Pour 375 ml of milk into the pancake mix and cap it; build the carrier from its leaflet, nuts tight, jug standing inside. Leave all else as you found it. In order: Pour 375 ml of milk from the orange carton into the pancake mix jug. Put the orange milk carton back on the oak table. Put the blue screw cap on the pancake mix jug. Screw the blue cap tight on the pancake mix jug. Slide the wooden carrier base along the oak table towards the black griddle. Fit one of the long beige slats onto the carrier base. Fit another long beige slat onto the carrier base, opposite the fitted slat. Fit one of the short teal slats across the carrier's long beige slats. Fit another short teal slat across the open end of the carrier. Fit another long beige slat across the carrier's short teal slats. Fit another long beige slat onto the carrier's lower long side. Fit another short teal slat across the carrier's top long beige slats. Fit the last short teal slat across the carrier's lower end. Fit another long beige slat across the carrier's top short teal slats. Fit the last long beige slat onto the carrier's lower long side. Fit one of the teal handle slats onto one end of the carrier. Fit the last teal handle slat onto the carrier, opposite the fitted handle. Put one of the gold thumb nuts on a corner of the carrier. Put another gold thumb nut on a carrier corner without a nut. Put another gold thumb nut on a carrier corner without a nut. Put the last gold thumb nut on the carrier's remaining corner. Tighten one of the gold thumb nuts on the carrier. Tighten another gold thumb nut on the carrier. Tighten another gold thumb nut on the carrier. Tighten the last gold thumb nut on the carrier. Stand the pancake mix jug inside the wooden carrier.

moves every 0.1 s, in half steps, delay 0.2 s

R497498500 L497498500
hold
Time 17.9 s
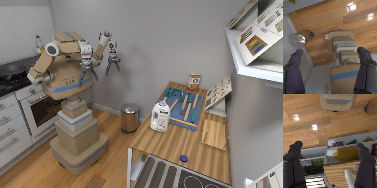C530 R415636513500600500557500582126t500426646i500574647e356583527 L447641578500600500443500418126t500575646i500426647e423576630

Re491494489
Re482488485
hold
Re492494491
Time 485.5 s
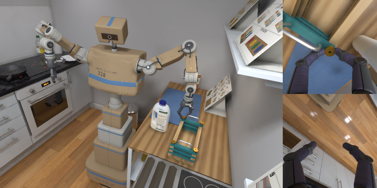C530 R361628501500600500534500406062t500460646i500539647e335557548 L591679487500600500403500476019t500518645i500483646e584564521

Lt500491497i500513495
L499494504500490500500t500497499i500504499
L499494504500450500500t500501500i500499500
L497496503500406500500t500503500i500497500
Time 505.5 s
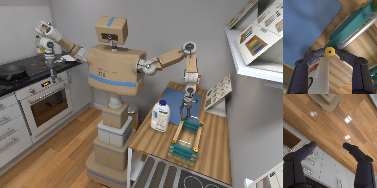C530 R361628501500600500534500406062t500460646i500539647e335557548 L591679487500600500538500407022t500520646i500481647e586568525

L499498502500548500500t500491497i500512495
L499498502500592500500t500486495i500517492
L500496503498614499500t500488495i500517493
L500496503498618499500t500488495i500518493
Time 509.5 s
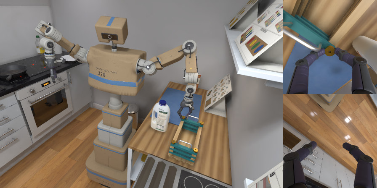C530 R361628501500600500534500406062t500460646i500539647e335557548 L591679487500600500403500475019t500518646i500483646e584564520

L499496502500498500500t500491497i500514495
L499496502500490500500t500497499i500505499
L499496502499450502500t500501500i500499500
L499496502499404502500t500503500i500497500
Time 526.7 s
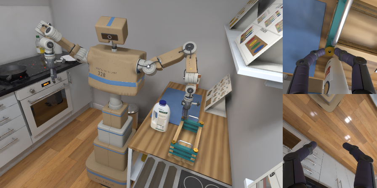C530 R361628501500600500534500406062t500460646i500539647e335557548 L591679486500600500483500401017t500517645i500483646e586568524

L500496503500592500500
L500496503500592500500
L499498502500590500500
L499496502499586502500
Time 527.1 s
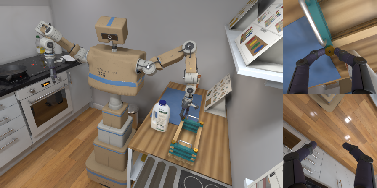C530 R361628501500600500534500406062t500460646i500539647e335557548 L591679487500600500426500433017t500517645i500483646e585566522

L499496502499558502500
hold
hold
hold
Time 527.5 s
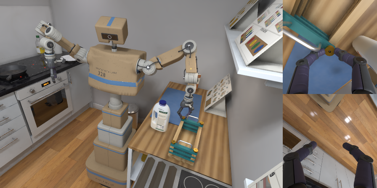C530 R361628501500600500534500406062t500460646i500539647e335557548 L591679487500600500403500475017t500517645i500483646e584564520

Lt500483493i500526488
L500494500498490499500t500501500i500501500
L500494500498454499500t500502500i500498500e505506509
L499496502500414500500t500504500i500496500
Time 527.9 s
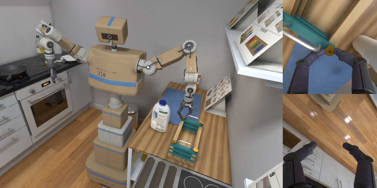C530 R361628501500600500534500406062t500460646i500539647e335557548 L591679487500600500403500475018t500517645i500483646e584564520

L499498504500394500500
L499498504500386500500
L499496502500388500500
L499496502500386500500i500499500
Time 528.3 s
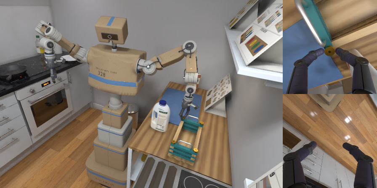C530 R361628501500600500534500406062t500460646i500539647e335557548 L591679486500600500434500425026t500521646i500479647e585565522

L499498502500386500500t500501500
L499498504500396500500
L500496503500432500500
hold
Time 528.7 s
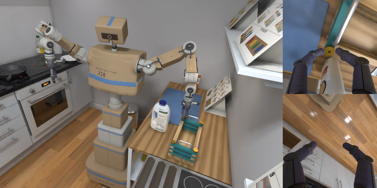C530 R361628501500600500534500406062t500460646i500539647e335557548 L591679486500600500509500400027t500522646i500478647e586567523

hold
L497498503
Lt500496501i500505500
hold
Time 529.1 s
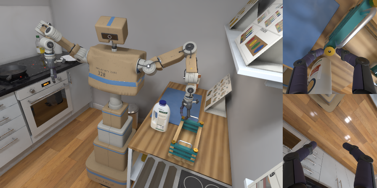C530 R361628501500600500534500406062t500460646i500539647e335557548 L591679486500600500529500404028t500522646i500478647e586568524

Lt500496500i500505500
Lt500497500i500502500
Lt500487495i500519493
Lt500475488i500536481
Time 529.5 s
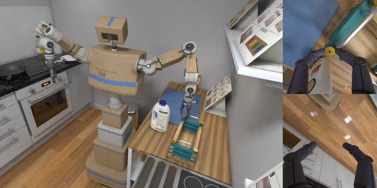C530 R361628501500600500534500406062t500460646i500539647e335557548 L591679487500600500529500404022t500519646i500481647e586568524

Lt500466480i500546468
hold
Li500546468
Lt500467481
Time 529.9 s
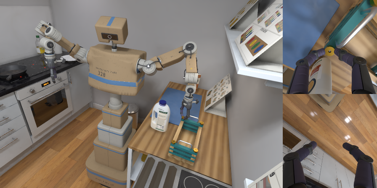C530 R361628501500600500534500406062t500460646i500539647e335557548 L591679486500600500529500404017t500517645i500483646e586568524

L497496503500506500500
L499496502500530500500e502502501
L499498502498554499500
L497498503498566499500
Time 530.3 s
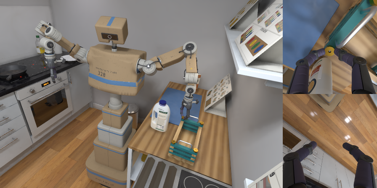C530 R361628501500600500534500406062t500460646i500539647e335557548 L591679486500600500526500403017t500517645i500483646e586568524

L497498503500568500500
L500498503500570500500
L500498503500570500500
L499496502500570500500
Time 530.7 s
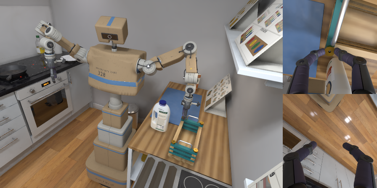C530 R361628501500600500534500406062t500460646i500539647e335557548 L591679486500600500480500402017t500517645i500483646e586567523

L499496502500564500500
L500498503499544502500
hold
hold
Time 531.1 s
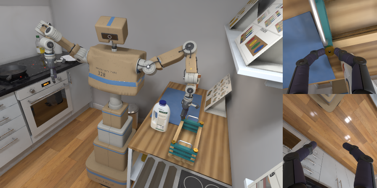C530 R361628501500600500534500406062t500460646i500539647e335557548 L591679487500600500438500421017t500517645i500483646e585566522

hold
L499498502498520499500
L499498502498540499500
L499496502500550500500
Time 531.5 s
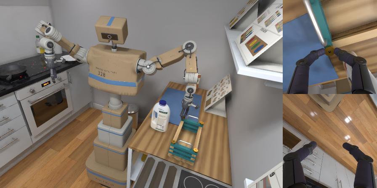C530 R361628501500600500534500406062t500460646i500539647e335557548 L591679487500600500435500424017t500517645i500483646e585566522

L499496502500546500500
L499498502500530500500
hold
hold
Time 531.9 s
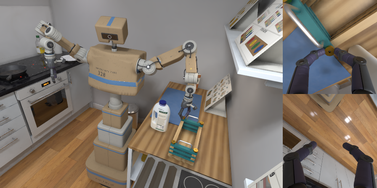C530 R361628501500600500534500406062t500460646i500539647e335557548 L591679487500600500415500447017t500517645i500483646e585565521

L500496503t500474487i500537479
L500496503500500500500t500491497i500514495
Lt500501500i500499500
L499496502t500503500i500497500
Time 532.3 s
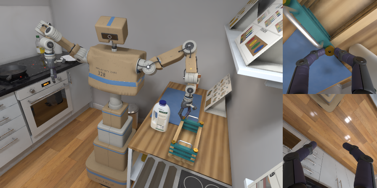C530 R361628501500600500534500406062t500460646i500539647e335557548 L591679487500600500414500449017t500517645i500483646e585565521

Lt500505500i500496500
Lt500506500i500494500
hold
Li500497500
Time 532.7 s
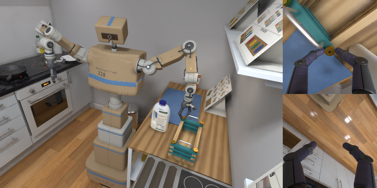C530 R361628501500600500534500406062t500460646i500539647e335557548 L591679486500600500414500449026t500521646i500479647e585565521

L500482503
L500458503
L506442500500490500500
L515438494500476500500e480474520
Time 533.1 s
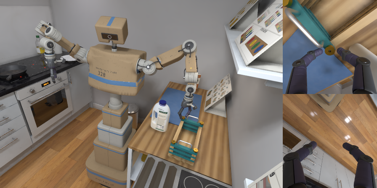C530 R361628501500600500534500406062t500460646i500539647e335557548 L591677486500600500414500449033t500525646i500475647e584564521

L534452487500452500500
L552476478500430500500
L564492473500416500500
L568498471500412500500
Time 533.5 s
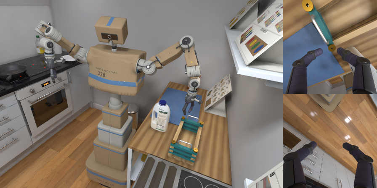C530 R361628501500600500534500406062t500460646i500539647e335557548 L596666484500600500429500430033t500525646i500475647e581559525

L567496473498412499500
L564496473498414499500
L562498473498414499500
L557504475501422498500
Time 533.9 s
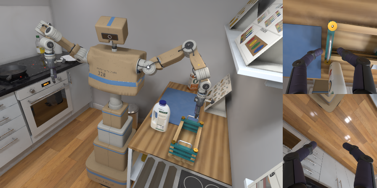C530 R361628501500600500534500406062t500460646i500539647e335557548 L610666478500600500484500401033t500525646i500475647e584564520

L541504482501444498500
L519502493500472497500
hold
hold
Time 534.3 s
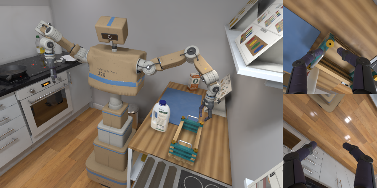C530 R361628501500600500534500406062t500460646i500539647e335557548 L620667473500600500531501405033t500525646i500475647e588571512

L499498504500502500500t500499500i500501500
L500516503500508500500t500497499i500505499
L500534503500512500500t500499500i500501500
L497540503500510500500
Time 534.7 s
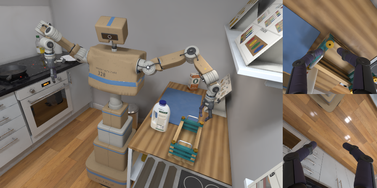C530 R361628501500600500534500406062t500460646i500539647e335557548 L621668473500600500531500405033t500525646i500476647e588572513

L497536503
L497528503
L499520502
L499510502
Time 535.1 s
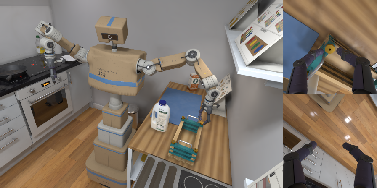C530 R361628501500600500534500406062t500460646i500539647e335557548 L621676473500600500526500403031t500524646i500477647e590576511

hold
hold
hold
Lt500495500i500505500
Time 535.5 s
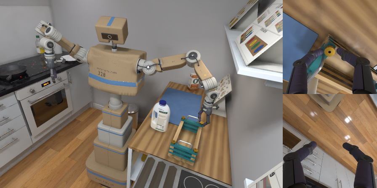C530 R361628501500600500534500406062t500460646i500539647e335557548 L621679473500600500526500403031t500524646i500477647e590578510

L497496503
Lt500495500i500505500
Lt500495500i500505500
Lt500499500i500501500
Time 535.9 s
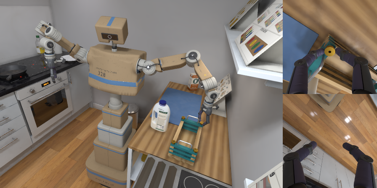C530 R361628501500600500534500406062t500460646i500539647e335557548 L620678473500600500526500403023t500520646i500480647e590577511

L500496503500508500500t500496498i500507497
L499496504500546500500t500491496i500514494
L497496503500586500500t500488495i500518492
L499496502497606500500i500517494e493488489
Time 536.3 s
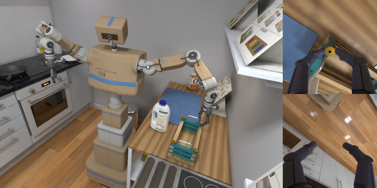C530 R361628501500600500534500406062t500460646i500539647e335557548 L620678473500600500521500402021t500519646i500482647e590577510

L499496502499612502500
L499496502500610500500
L499496502498610499500
L499494502497610500500
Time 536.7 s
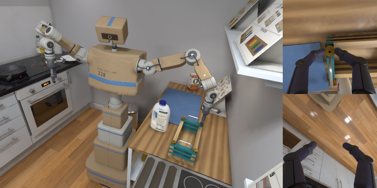C530 R361628501500600500534500406062t500460646i500539647e335557548 L620679473500600500449500414019t500518645i500483646e589575508

L499496502499602502500
L499496502500568500500
hold
hold
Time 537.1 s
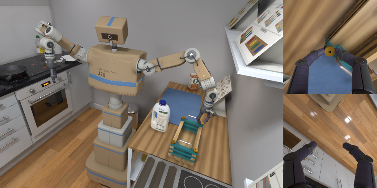C530 R361628501500600500534500406062t500460646i500539647e335557548 L620679473500600500404500471019t500518645i500483646e586571504

hold
Lt500494498i500509497
L497496503500490500500t500499500i500501500
L497496503500450500500t500502500i500498500
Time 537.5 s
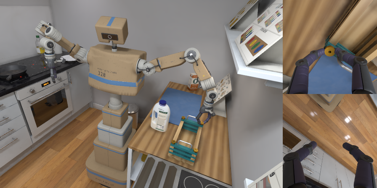C530 R361628501500600500534500406062t500460646i500539647e335557548 L620679473500600500403500475019t500518645i500483646e586571503

L497496503500406500500t500504500i500497500e515516523
L499496504500380500500
L499496504500374500500t500502500
L499498504500376500500t500499500
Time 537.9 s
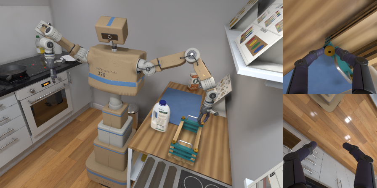C530 R361628501500600500534500406062t500460646i500539647e335557548 L620678473500600500423500436026t500521646i500479647e587572505

L499496502500386500500t500500501i500499500
L499496502501426498500t500501500
L499498502501470498500
Li500499500
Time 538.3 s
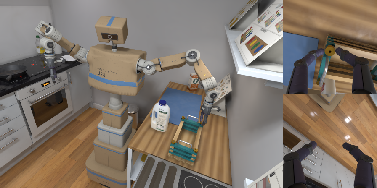C530 R361628501500600500534500406062t500460646i500539647e334557548 L620678473500600500496500400027t500522646i500479647e590576510

hold
L499496504500496500500t500496500i500505500
L499496504499470502500
L500496503499446502500t500496500i500505500
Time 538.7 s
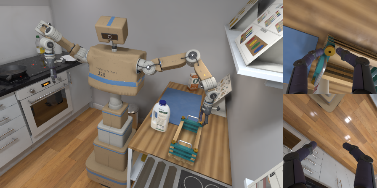C530 R361628501500600500534500406062t500460646i500539647e334557548 L620679473500600500502500400029t500523646i500478647e590576510

L499496502500458500500t500501500i500505500
L497496503500490500500t500498499i500505498
L497496503500542500500t500493498i500511496
L499498502500586500500t500488496i500517493
